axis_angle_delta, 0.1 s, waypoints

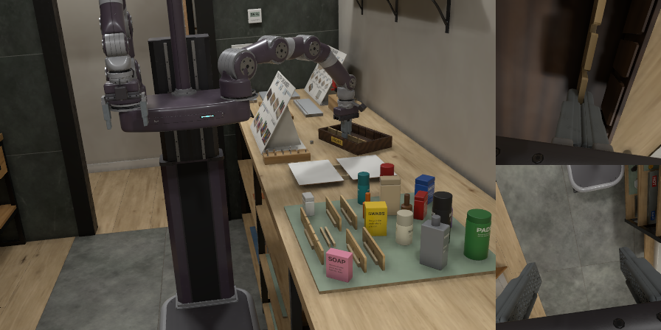R 305 -166 316, 0 0 -100, 0 100 0, 94. L -217 647 42, 1 0 -100, 33 -94 0, 5. Base. Camera 1832 34 705, -94 9 -34, 12 99 -7

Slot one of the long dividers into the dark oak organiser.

right position: 0.0 0.0 0.0; rotation: 0.69 0.72 0.05 0.1
left position: 0.0 0.1 0.1; rotation: 0.02 0.72 0.69 0.5; gripper: 2.6
base: 0.0 0.0 0.0
